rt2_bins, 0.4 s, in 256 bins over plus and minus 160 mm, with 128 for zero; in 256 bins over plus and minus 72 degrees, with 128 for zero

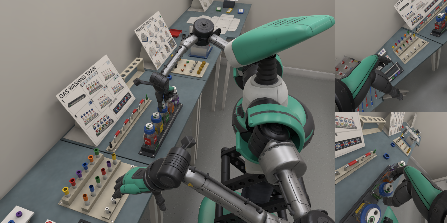R 456 -182 148, 0 0 -100, 1 -100 0, 63, tips 14 8 124, 24 86 125, 6 86 125, -10 40 65, -22 40 57. L 378 433 298, -1 0 -100, -94 34 1, 96, tips 15 12 123, 21 -106 124, 4 -106 125, -13 -107 122, -28 -104 102. Base. Camera 231 828 908, 15 -77 -62, -98 -18 -2

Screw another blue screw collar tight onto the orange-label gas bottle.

0 139 73 154 128 128 183 86 128 128 128 128 128 128 128 128 128 128 128 128 128 128 130 128 128 128 128 128 128 0 128 128 128 128 128 128 128 128 128 128 128 128 128 128 128 128 128 128
